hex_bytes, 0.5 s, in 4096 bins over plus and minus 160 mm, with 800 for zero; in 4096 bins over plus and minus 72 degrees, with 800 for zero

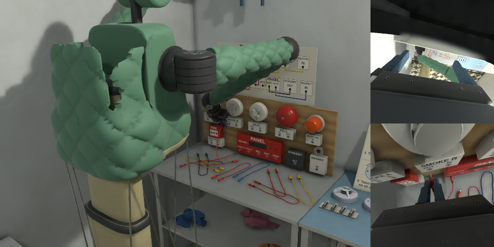R 176 735 1984, 40 80 46, 76 0 -65, 11. L 330 108 2018, 0 100 0, 76 0 -65, 110. Camera 921, -2 34 94, 100 6 0

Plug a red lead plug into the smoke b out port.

8407F484D8017E9801FF3803806801800800800000
